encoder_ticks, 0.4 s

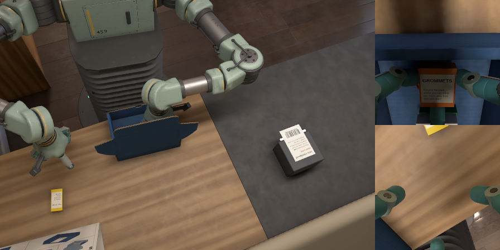R joints 117 43 -112 103 -102 98 -5, 486 -233 953, 0 1 -100, -86 -50 0, 80, tips 0 -48 147, 42 24 147, -41 24 146. L joints 92 28 -89 114 -124 111 82, 429 85 883, 0 0 -100, 85 52 0, 41, tips 0 29 146, 25 -14 146, -24 -14 145. Torso joints 276. Base. Camera 901 -4 2024, -37 15 -92, 23 97 6
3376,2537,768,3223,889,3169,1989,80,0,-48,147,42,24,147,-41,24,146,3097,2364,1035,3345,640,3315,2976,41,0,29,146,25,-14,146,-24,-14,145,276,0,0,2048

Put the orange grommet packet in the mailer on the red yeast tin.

3336,2473,720,2949,914,3168,1528,80,0,-48,147,42,25,147,-42,24,146,3092,2365,1033,3346,636,3311,2977,26,0,15,140,8,-4,138,-8,-4,139,276,0,0,2048
